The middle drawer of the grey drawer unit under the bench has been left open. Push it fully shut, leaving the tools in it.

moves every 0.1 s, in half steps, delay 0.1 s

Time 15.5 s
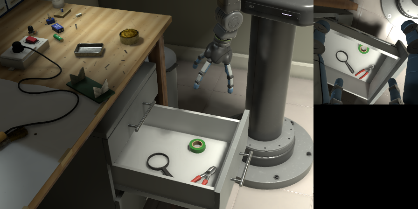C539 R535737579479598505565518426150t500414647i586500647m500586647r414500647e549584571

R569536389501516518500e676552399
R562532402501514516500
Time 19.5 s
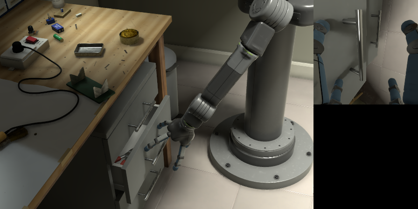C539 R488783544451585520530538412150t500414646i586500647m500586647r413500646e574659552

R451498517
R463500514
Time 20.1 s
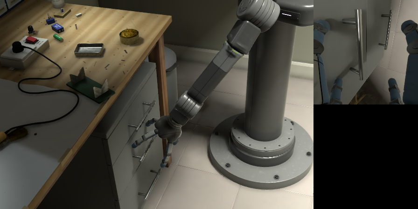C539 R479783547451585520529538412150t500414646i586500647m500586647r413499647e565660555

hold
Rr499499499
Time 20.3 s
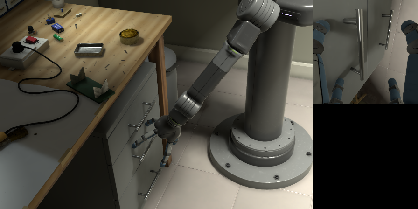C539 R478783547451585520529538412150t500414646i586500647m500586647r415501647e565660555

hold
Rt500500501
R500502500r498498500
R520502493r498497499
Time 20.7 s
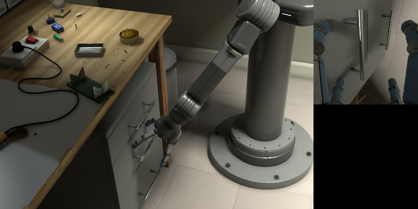C539 R478783547450584520529538412150t500415647i586500647m500586647r415502647e565660556

R545500483t500499500e539496483
R582494469
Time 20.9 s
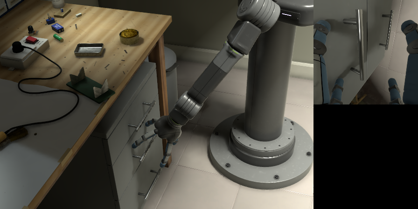C539 R478783547450584520529538412150t500414647i586500647m500586647r415501647e565660555

R609484457r500501500
R623470454
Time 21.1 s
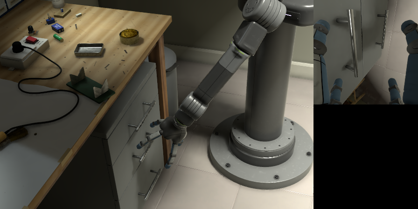C539 R485783545451585520529538412150t500414647i586500647m500586647r413499646e569660554

R623460454
R602460463
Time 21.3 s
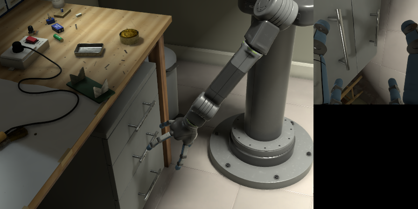C539 R492781542451585520529537412150t500414647i586500647m500586647r414500646e577657550

R578466471
R547478483
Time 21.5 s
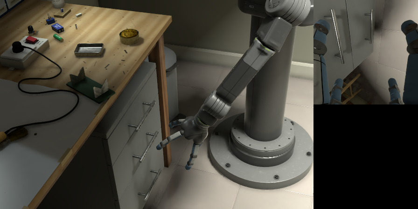C539 R502777537451585519529537412150t500414647i586500647m500586647r414500646e585653548

hold
hold
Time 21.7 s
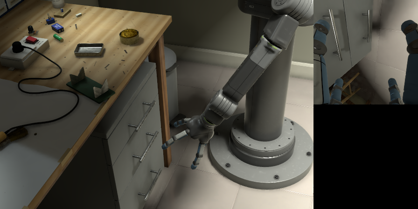C539 R506775536451585519529537412150t500414647i586500647m500586647r414500646e589651546

hold
hold
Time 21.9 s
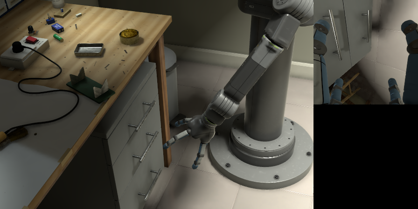C539 R507775536451585520529538412150t500414647i586500647m500586647r414500646e590650546

hold
hold
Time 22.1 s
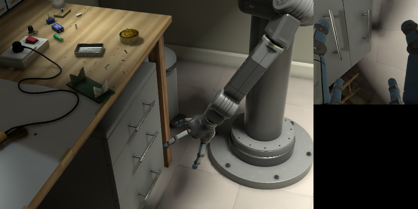C539 R507775536451585520529538412150t500414647i586500647m500586647r414500646e590650546

hold
R500500500
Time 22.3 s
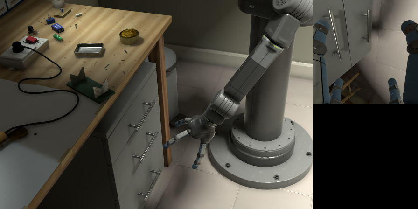C539 R507775536451585520529538412150t500414647i586500647m500586647r414500646e590650546

hold
hold
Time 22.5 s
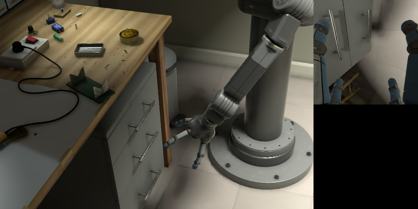C539 R507775536451585520529538412150t500414647i586500647m500586647r414500646e590650546

done
